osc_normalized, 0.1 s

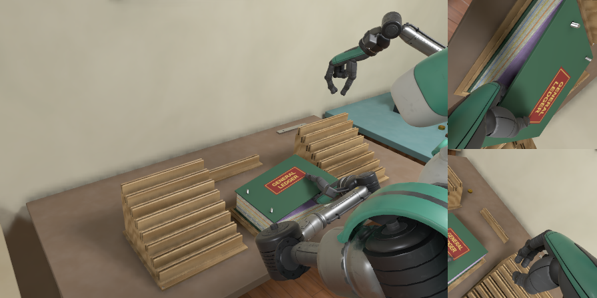R 460 -357 356, -1 0 -100, 99 14 -1, 12, tips 15 33 125, 23 60 125, 6 61 125, -10 40 66, -21 39 60. L 444 -222 116, 93 -37 8, -12 -8 99, 0, tips 15 -44 124, 21 -61 123, 6 -56 124, -12 -54 121, -28 -57 110. Base. Camera -27 659 738, 60 -64 -48, -72 -69 2

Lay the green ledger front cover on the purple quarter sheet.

[0.000, 0.000, 0.000, 0.000, 0.000, 0.000, 0.76, 0.000, 0.000, 0.000, 0.000, 0.000, 0.000, 0.000, 0.000, 0.000, 0.000, 0.000, 0.000, 0.000, 0.000, 0.000, 0.001, 0.004, 0.001, -0.080, 0.025, -0.002, 1.00, 0.004, 0.070, 0.038, 0.007, -0.049, 0.019, -0.004, -0.033, 0.020, 0.000, 0.009, 0.000, 0.000, 0.000, 0.000, 0.000, 0.000, 0.000]
